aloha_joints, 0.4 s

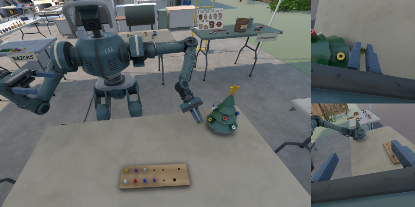R joints 40 29 8 116 -70 88 -25, 400 -155 370, 12 98 -14, 99 -12 3, 110. L joints 62 96 -87 121 -157 48 39, 436 504 81, 69 34 -64, -11 -82 -56, 12. Torso joints 313. Base. Camera 922 237 659, -75 6 -66, 11 99 -4
[1.081, 1.675, -1.519, 2.105, -2.737, 0.836, 0.684, 0.11, 0.690, 0.508, 0.134, 2.025, -1.226, 1.537, -0.433, 1.00, 0.313, 0.000, 0.000, 0.000]

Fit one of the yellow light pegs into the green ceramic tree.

[1.082, 1.713, -1.503, 2.093, -2.698, 0.798, 0.637, 0.00, 0.689, 0.509, 0.135, 2.027, -1.226, 1.537, -0.432, 1.00, 0.313, 0.000, 0.000, 0.000]
